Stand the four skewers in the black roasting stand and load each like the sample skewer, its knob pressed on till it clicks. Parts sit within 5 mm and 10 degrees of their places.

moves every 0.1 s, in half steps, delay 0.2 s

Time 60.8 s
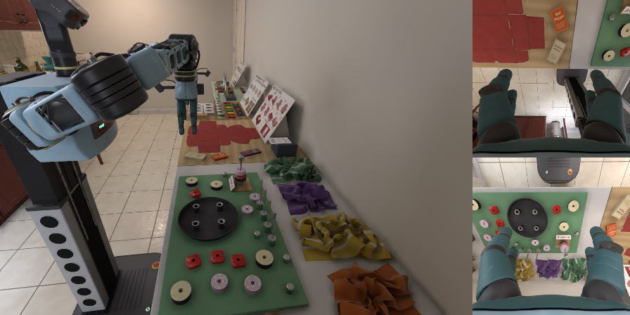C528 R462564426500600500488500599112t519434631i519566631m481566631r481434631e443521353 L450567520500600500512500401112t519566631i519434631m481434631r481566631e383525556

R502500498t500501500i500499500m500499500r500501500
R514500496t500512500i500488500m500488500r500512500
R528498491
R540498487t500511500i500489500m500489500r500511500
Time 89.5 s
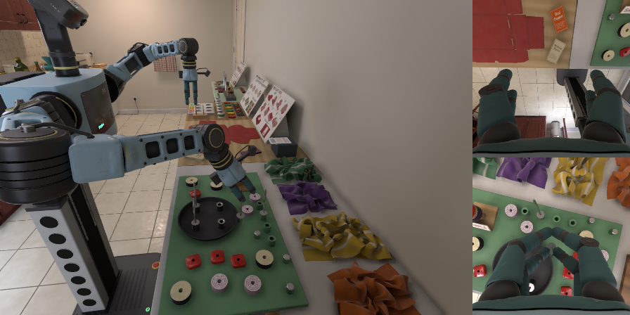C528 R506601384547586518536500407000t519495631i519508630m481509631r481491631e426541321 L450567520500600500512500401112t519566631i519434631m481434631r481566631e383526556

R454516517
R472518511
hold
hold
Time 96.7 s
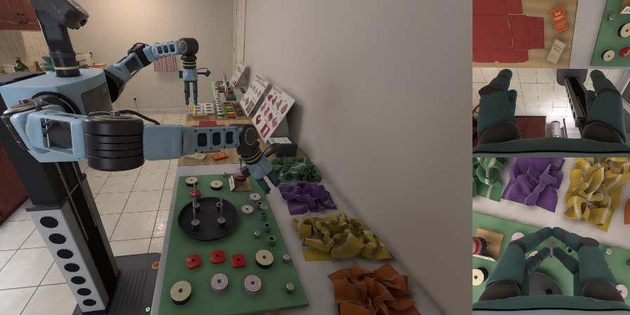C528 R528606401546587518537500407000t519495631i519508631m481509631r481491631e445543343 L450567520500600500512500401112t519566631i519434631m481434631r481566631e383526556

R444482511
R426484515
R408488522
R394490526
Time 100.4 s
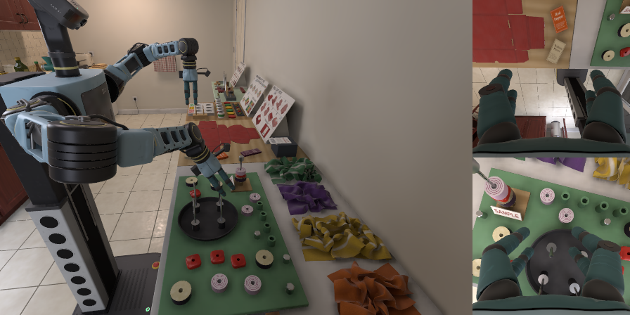C528 R491612410547586519537500407063t519460631i519539632m481538632r481461632e437541332 L450567520500600500512500401112t519566631i519434631m481434631r481566631e384526556

R496458498
R498430500
R496414502e492464500
R494422518e502462514
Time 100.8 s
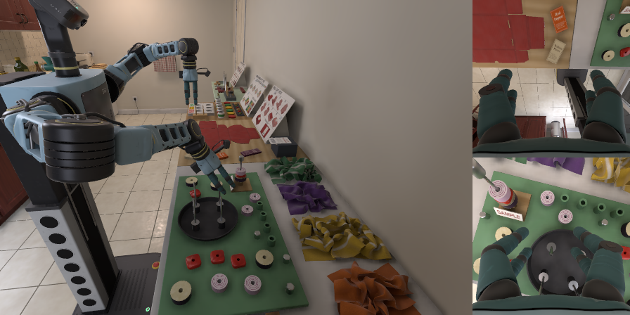C528 R491608410547586519537500407065t519459631i519541631m481541631r481459631e437540332 L450567520500600500512500401112t519566631i519434631m481434631r481566631e384526556

R491446538
R487486570
R484520594
R482550606
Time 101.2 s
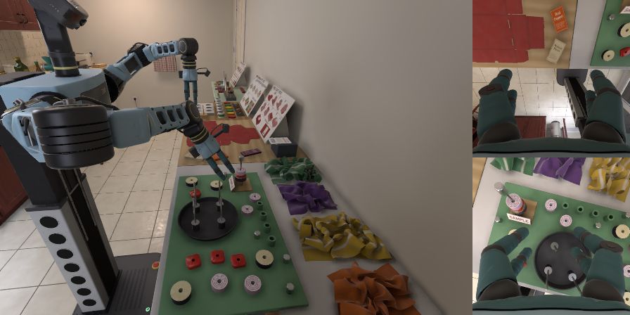C528 R490597414547586519537500407065t519459631i519541631m481541631r481459631e436535333 L450567520500600500512500401112t519566631i519434631m481434631r481566631e384526556

R480568608
R480584602
R482594594e542544605
R483604578
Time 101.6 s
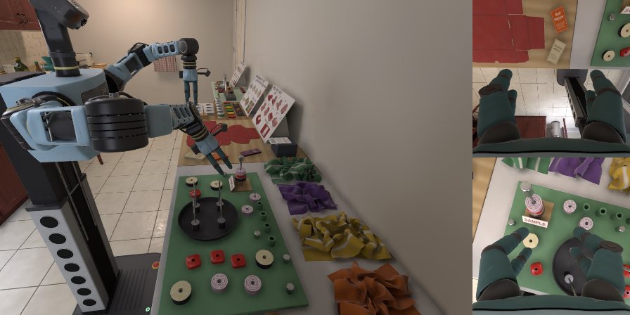C528 R488605432546587518537499407065t519459631i519541631m481541631r481459631e446536347 L450568520500600500512500401112t519566631i519434631m481434631r481566631e384526556

R485606562
R489594538
R492574520
R496546506
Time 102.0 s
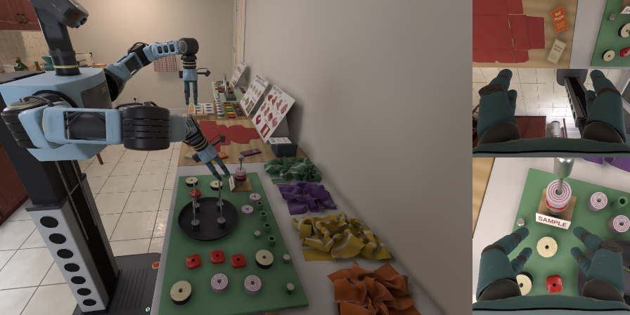C528 R486622445546587518537499407066t519459631i519541631m481541631r481459631e452544363 L450567520500600500512500401112t519566631i519434631m481434631r481566631e383525556

hold
hold
hold
R498500498
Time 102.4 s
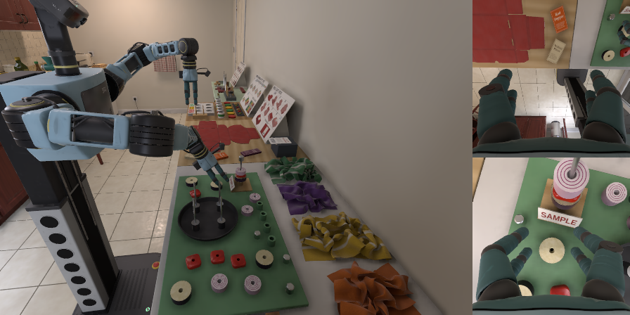C528 R485629447547586518537500407066t519459631i519541631m481541631r481459631e452550367 L450567520500600500512500401112t519566631i519434631m481434631r481566631e383525556

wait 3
R498500496
hold
R498500496
hold
hold
R498514496t500512500i500489500m500488500r500512500
R500530496500502500500
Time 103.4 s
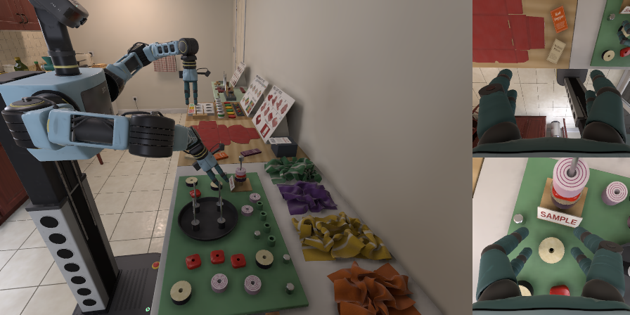C528 R485630446547586519537500407066t519459631i519541631m481541631r481459631e452550367 L450567520500600500512500401112t519566631i519434631m481434631r481566631e383525556

R500534498t500511500i500489500m500489500r500511500
R500528498t500504499i500493499m500493499r500506499
R498516498500500500500t500502500i500496500m500497500r500501500
Rt500504499i500494499m500493499r500507499
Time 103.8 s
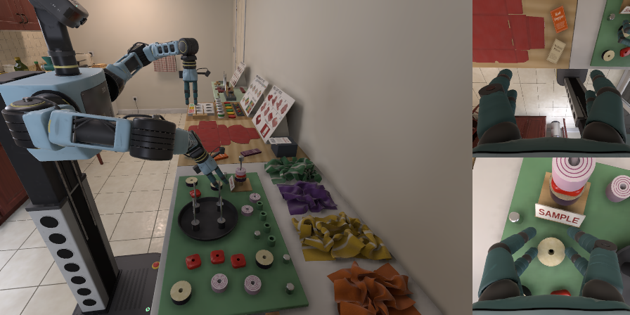C528 R485634446547587518537500407043t519471631i519530631m481530631r481470631e452552368 L450567520500600500512500401112t519566631i519434631m481434631r481566631e383525556

Rt500508498i500488497m500486497r500515497
Rt500499500i500501500m500498500r500503500
Rt500497501
hold
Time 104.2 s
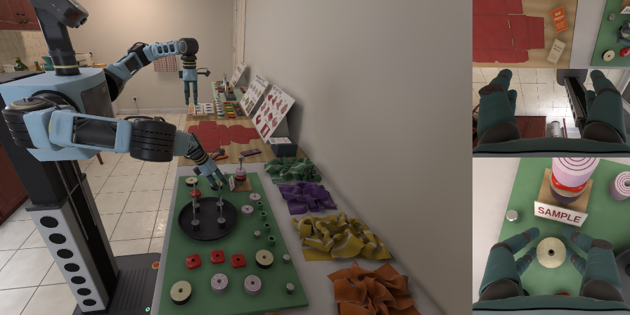C528 R485635446547587518537500407029t519477630i519522630m481528631r481471631e452553368 L450567520500600500512500401112t519566631i519434631m481434631r481566631e383525556

R498490496m500497500
R498474496i500501500r500503499
R500446494r500504499
R500416490500498500500m500496499e498448478 Le502498498
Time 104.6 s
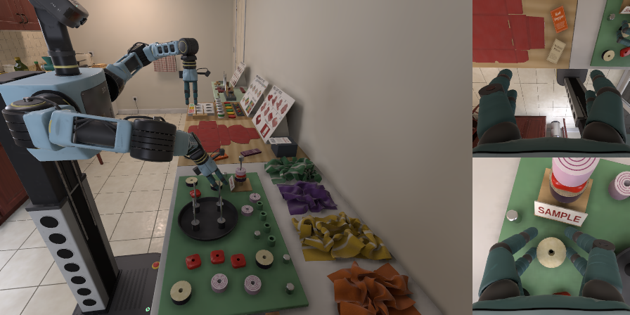C528 R485635446547587518537500407039t519473631i519527631m481530631r481471632e452553368 L450568520500600500512500401112t519566631i519434631m481434631r481566631e383525556

R502396476500496500500r500504499e493436458
R505390454500494500500m500495499e485434438
R509396432500492500500r500505499e474440416
R510406412500490500500m500495499e464450403
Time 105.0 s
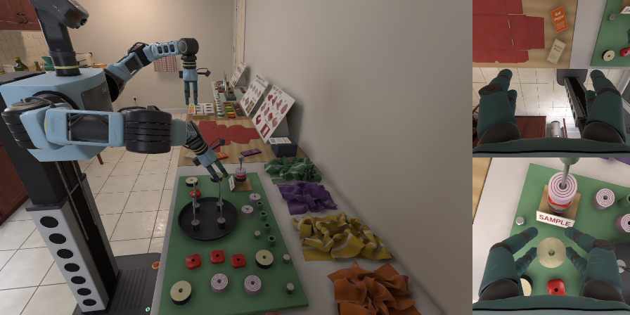C528 R486621444547586519538500407039t519473631i519527631m481529631r481471631e452546364 L450568520500600500512500401112t519566631i519434631m481434631r481566631e383525556

R512418400500490502500m500494499e454460395
R514428392500490502500r500506499e446472395
R514442390500490502500e440484399
R514456394500490500500m500494499
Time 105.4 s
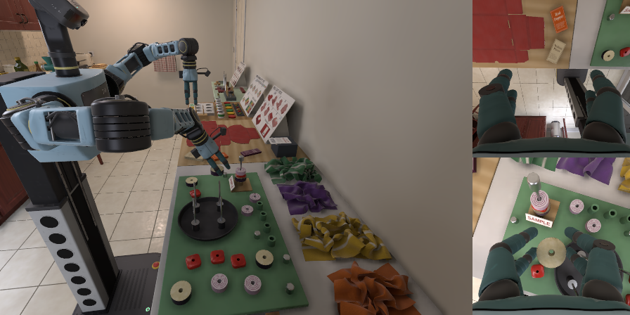C528 R488606430545586522543500410039t519473631i519527631m481529631r481471631e446537349 L450567520500600500512500401112t519566631i519434631m481434631r481566631e383525556

R510474412500492500500
R507494438498494500500m500493499r500507499
R503506464
hold
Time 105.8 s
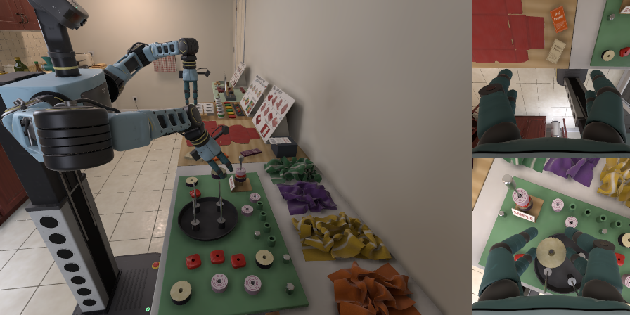C528 R490599414544586525548501412039t519473631i519527631m481529631r481471631e436535333 L450567520500600500512500401112t519566631i519434631m481434631r481566631e383525556

Rm500493499r500507499
Rm500492499r500508499
hold
hold
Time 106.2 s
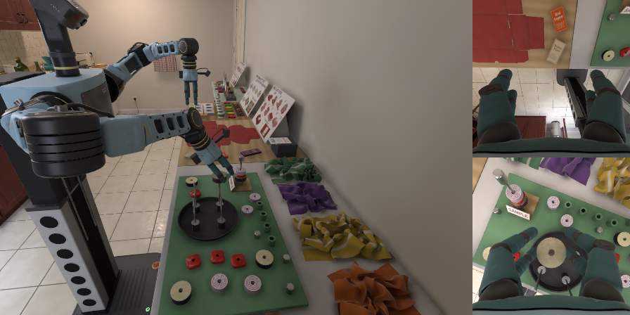C528 R490600411544587524549500413039t519473631i519527631m481529631r481471631e434536330 L450567520500600500512500401112t519566631i519434631m481434631r481566631e383525556

R498504500m500492498
R498510500r500508499
R498516500
R498522500m500492498r500509499
R498532500
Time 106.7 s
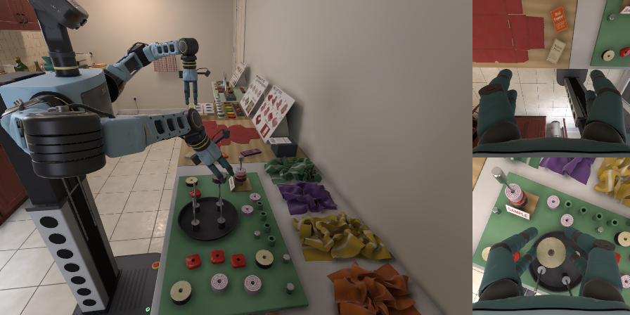C528 R490601411544587524549500413039t519473631i519527631m481528631r481471631e434537330 L450567520500600500512500401112t519566631i519434631m481434631r481566631e383525556

R498544498r500509498
R498564498m500491498
R498578498r500510498e514528512
R498590498e516534516
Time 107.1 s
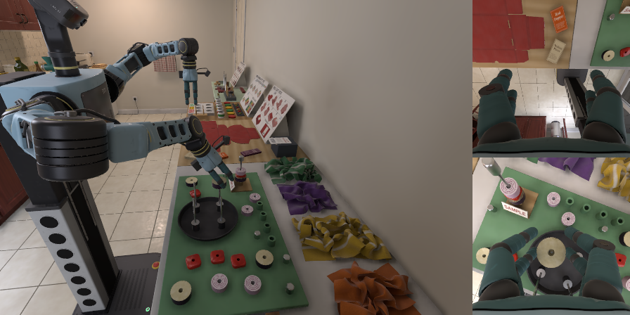C528 R490607411543587524549500413039t519473631i519527631m481528631r481471632e435539330 L450567520500600500512500401112t519566631i519434631m481434631r481566631e383525556

R496590500e516534516
R496572500r500510497e514528516
R496546500
R498522498
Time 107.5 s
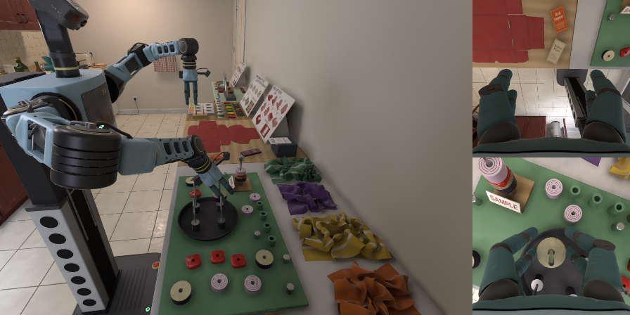C528 R490622411543587524548500413039t519473631i519527631m481528631r481472632e438544333 L450567520500600500512500401112t519566631i519434631m481434631r481566631e383526556

Rm500490498
hold
Rr500510498
hold
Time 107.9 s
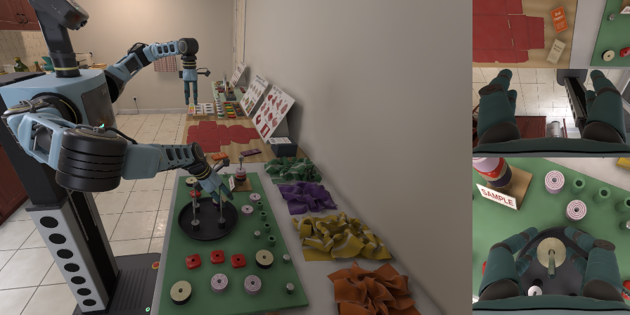C528 R490626411544587524549500413039t519473631i519527631m481528631r481472631e439546334 L450567520500600500512500401112t519566631i519434631m481434631r481566631e383526556

hold
hold
Rm500489498
R498498500
Rr500511498
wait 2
Rt500488500i500512500m500502499r500498499
R498498500502500498500t500487500i500513500m500505500r500494500
Rm500507500r500493500
Rm500508500r500492500
R496500498m500508500r500492500
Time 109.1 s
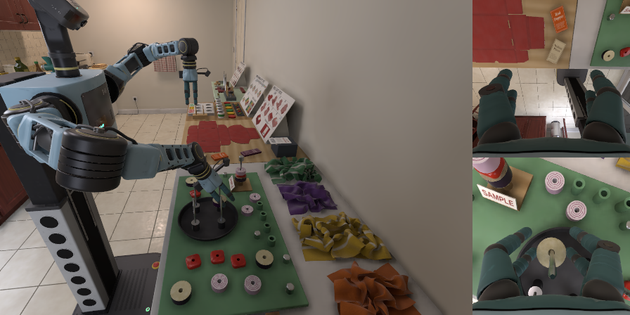C528 R490626411544586524549500413059t519462631i519537631m481531631r481469631e439546334 L450567520500600500512500401112t519566631i519434631m481434631r481566631e383526556

R498496498
R498482498
R498460498m500502500
R496430500
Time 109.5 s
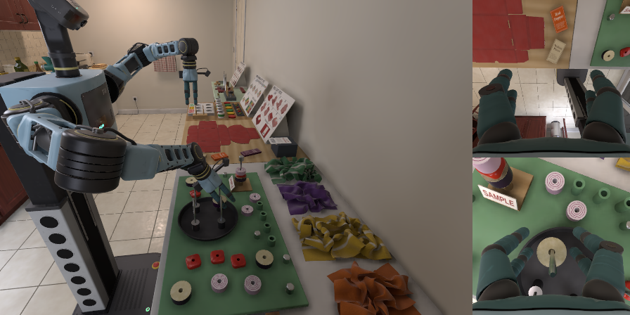C528 R490626411544586525548500413064t519460631i519540631m481539631r481461631e438546333 L450567520500600500512500401112t519566631i519434631m481434631r481566631e383526556

R496404500500496500500
R488386510500492500500
R478382524500488498500e488452494
R461396547502486498500e498454508
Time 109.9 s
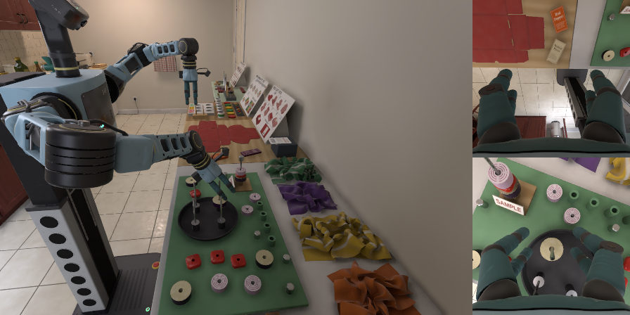C528 R490614411544586525549500413064t519460631i519540631m481540631r481460631e437543331 L450567520500600500512500401112t519566631i519434631m481434631r481566631e383526556

R443420569502482498500
R430452587502480498500
R422480597502480496500
R420508600504480496500
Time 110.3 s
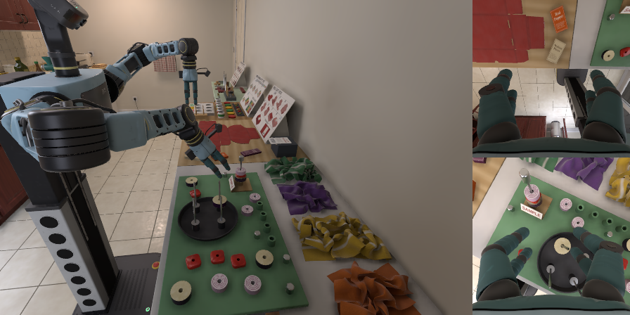C528 R484598420543585530557500418064t519460631i519540631m481540631r481460631e435535332 L450567520500600500512500401112t519566631i519434631m481434631r481566631e383525556

R420530598504478496500e545504573
R424548591504478498500e543512575
R428564585504478498500
R435580577504478498500
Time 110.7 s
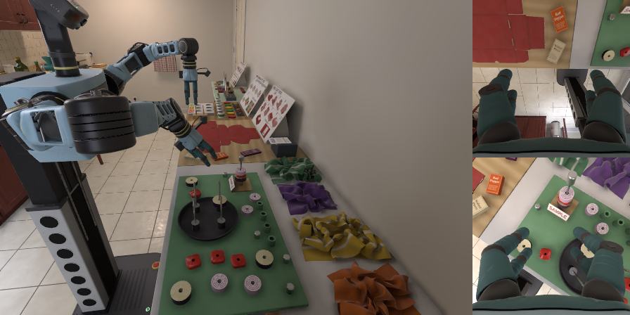C528 R471599437541584535566499425064t519460631i519540631m481540631r481460631e442534341 L450567520500600500512500401112t519566631i519434631m481434631r481566631e383525556

R443590569506480498500
R453602555506482498500
R465606539504484498500
R476592522
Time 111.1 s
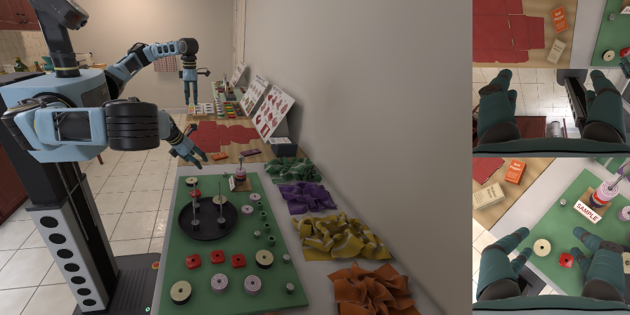C528 R461612450538583541574500433064t519460631i519540631m481540631r481460631e449539354 L450567520500600500512500401112t519566631i519434631m481434631r481566631e383526556

R486572508502494498500e504546520
R494544500
hold
hold
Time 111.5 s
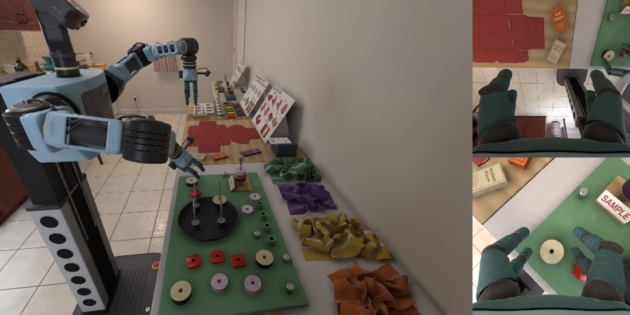C528 R457627454536582544578500437064t519460631i519540631m481540631r481460631e451550361 L450567520500600500512500401112t519566631i519434631m481434631r481566631e383526556

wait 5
R500500496
hold
hold
hold
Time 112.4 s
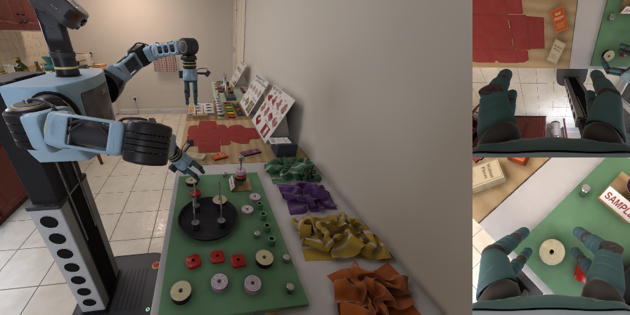C528 R457629454536582545578500437064t519460631i519540631m481540631r481460631e451552362 L450567520500600500512500401112t519566631i519434631m481434631r481566631e383525556

R498516498500498500500t500506500i500494500m500494500r500506500
R498532496t500512500i500488500m500488500r500512500
R498536496t500508500i500492500m500492500r500508500
R498530496i500493499m500493499r500507499
Rt500503500i500496500m500496500r500504500
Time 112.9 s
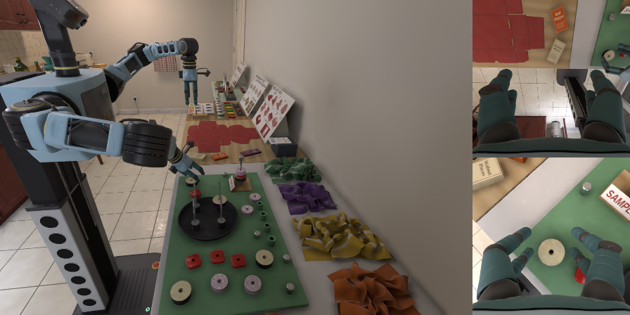C528 R457631454536582545578500438054t519465631i519536631m481536631r481464631e451553362 L450567520500600500512500401112t519566631i519434631m481434631r481566631e383525556

R498508498t500504499i500494499m500494499r500506499
Rt500509498i500488498m500488498r500513498
Rt500512497i500482495m500481495r500520495
Ri500486496r500518495
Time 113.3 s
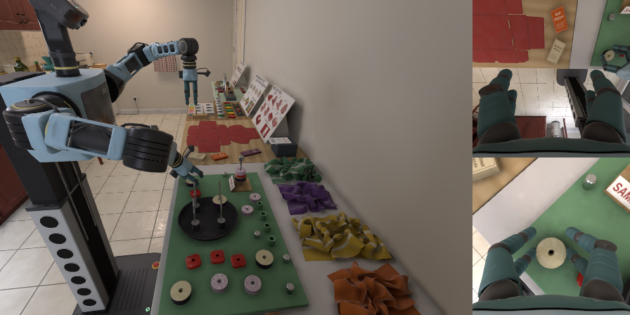C528 R457635454536582545579500438041t519471631i519528631m481530631r481470631e451556362 L450567520500600500512500401112t519566631i519434631m481434631r481566631e383525556

Rt500495502i500508503m500499501r500501501
R498490496i500513504
R498470496500500502500t500492502m500499501
R502442486
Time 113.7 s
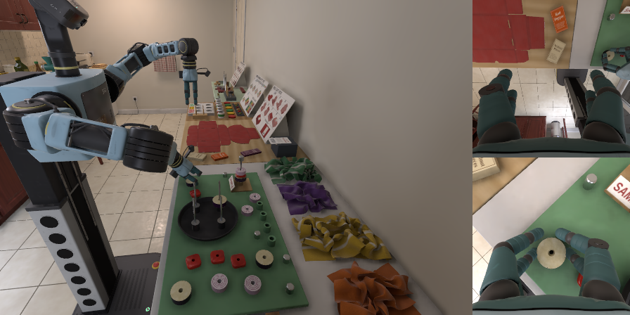C528 R457635454536582545579500438019t519481629i519515628m481528631r481472631e451556362 L450567520500600500512500401112t519566631i519434631m481434631r481566631e383525556

R505416466m500497500
R511402442m500496499r500503499e479426430
R515400420e464422407
R518404404m500496499r500504499e448424393
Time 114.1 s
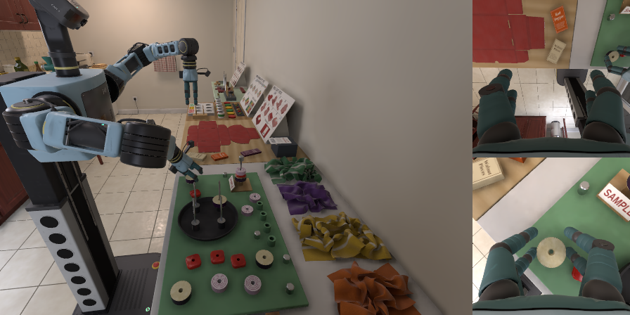C528 R458627452535582545579500438038t519473631i519527631m481530632r481470632e451551358 L450568520500600500512500401112t519566631i519434631m481434631r481566631e383525556

R522412394m500496499e430434381
R522420386500502500500r500505499e414452380
R522426384m500495499e400470380
R524432380r500506499
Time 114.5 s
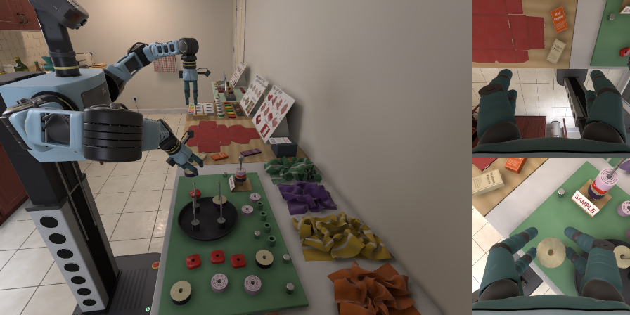C528 R461611437535582545579500438038t519473631i519527631m481529631r481470631e443538341 L450567520500600500512500401112t519566631i519434631m481434631r481566631e383525556

R524440378
R524446376
R524456372m500494499r500506499
R524472374r500507499
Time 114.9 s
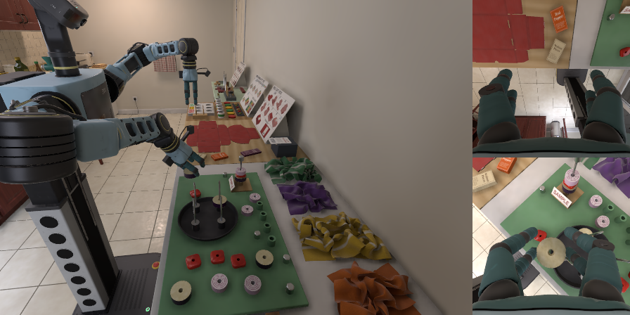C528 R465600417536582545578500438038t519473631i519527631m481529631r481471631e425536321 L450567520500600500512500401112t519566631i519434631m481434631r481566631e383525556

R524494380
R520516402
R513536434r500507498
R505538464m500493498
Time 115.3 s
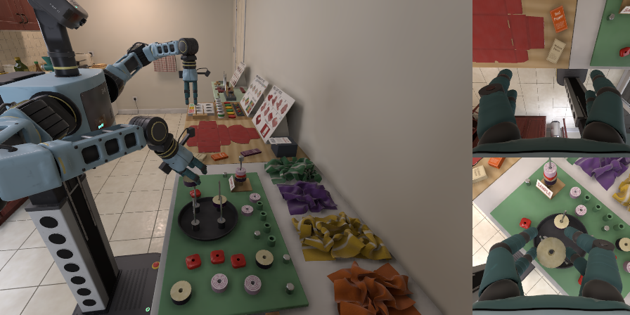C528 R469594397536582546578501438038t519473631i519527631m481529631r481471631e404545310 L450567520500600500512500401112t519566631i519434631m481434631r481566631e383525556

Rr500507498
hold
Rm500492499r500507499
Rr500508499
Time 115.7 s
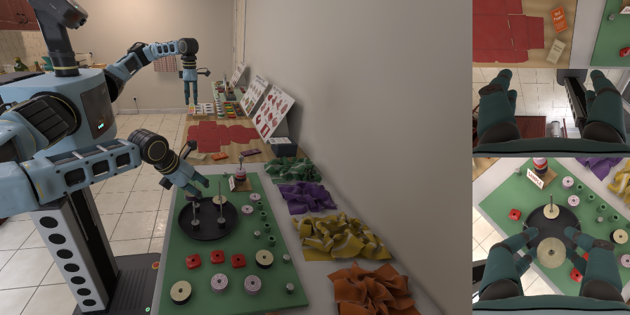C528 R471600388535582545578501438038t519473631i519527631m481529631r481472631e398549308 L450567520500600500512500401112t519566631i519434631m481434631r481566631e384525556

R498500500
hold
R498504502
R498510504500498498500m500491498
R498516502
R498522502r500509498
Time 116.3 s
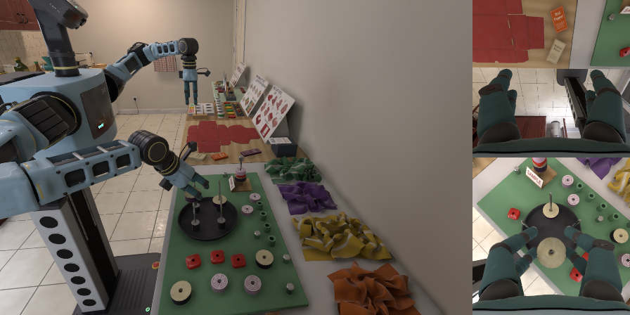C528 R471600388535582545578501438038t519473631i519527631m481529631r481472631e398549308 L450567520500600500512500401112t519566631i519434631m481434631r481566631e384525556

R498532500
R498544500
R498562500m500491498
R496578500
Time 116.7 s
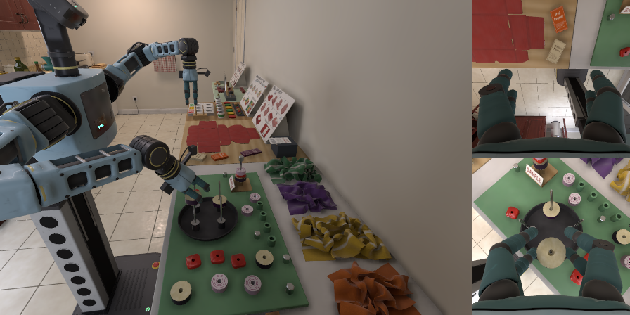C528 R471604389536582545579500438038t519473631i519527631m481528631r481472631e399549308 L450567520500600500512500401112t519566631i519434631m481434631r481566631e384525556

R498588498m500490498
R496590498e526508510
R496570498e524512508 Le502504500
R496546500r500510498
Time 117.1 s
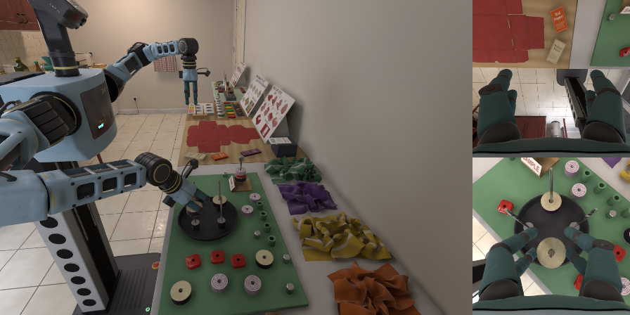C528 R471616389535582545579500438038t519473631i519527631m481528631r481472631e402549309 L450567520500600500512500401112t519566631i519434631m481434631r481566631e384525556

hold
R498508500
hold
Rm500489498
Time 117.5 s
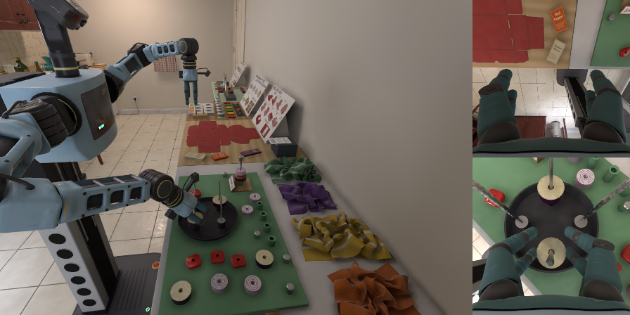C528 R471626388535582545579500438038t519473631i519527631m481528631r481472631e405551310 L450567520500600500512500401112t519566631i519434631m481434631r481566631e384526556

hold
hold
Rr500511498
hold
R496498502
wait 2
